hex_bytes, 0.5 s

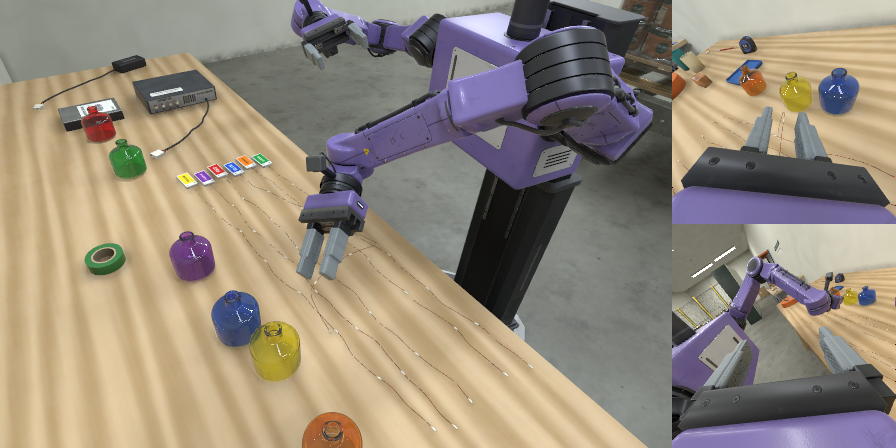R 17 300 927, 38 7 -92, -89 31 -34, 94. L -20 462 442, -25 41 -88, -79 44 43, 34. Camera 1403, 1 64 76, 100 -2 0

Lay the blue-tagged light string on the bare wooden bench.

8008008008008008000007B17FE97180980880CB20
